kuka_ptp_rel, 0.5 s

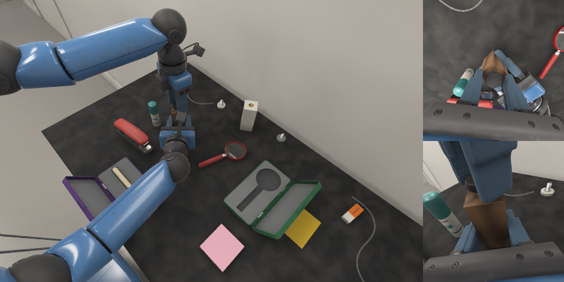R joints -5 12 70 67 -38 104, 655 -38 38, 70 63 -34, 67 -74 0, 44. L joints -24 52 44 0 -97 -170, 651 -41 120, -1 0 -100, -25 -97 0, 38. Torso joints 727. Base. Camera 333 -415 619, 46 35 -82, 64 -77 3

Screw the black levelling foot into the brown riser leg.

R: GRIP(34.9)
L: PTP_REL {A1 -0.17, A2 -0.40, A3 0.68, A4 -0.27, A5 0.08, A6 47.75}
